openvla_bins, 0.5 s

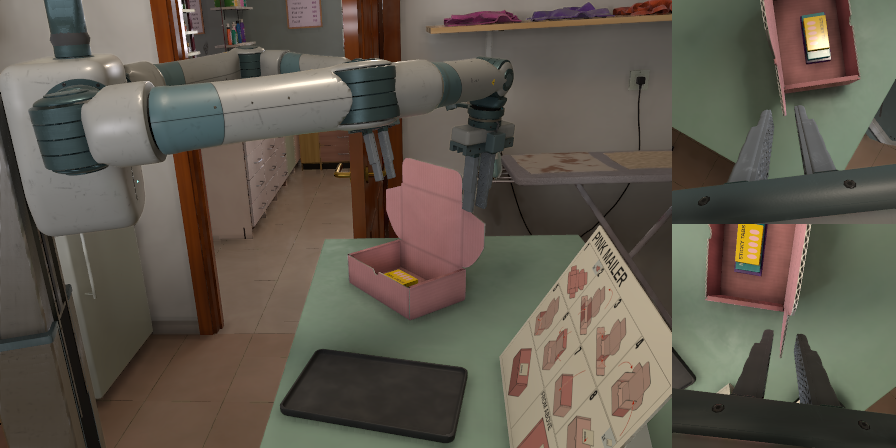R 288 -43 1214, -1 91 41, 85 -21 48, 26. L 123 -124 1472, 22 98 2, -85 20 -48, 26. Base. Camera 610, -6 -94 -33

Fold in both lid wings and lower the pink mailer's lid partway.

128 160 142 127 128 129 52 136 164 129 128 128 129 52 128 128 128
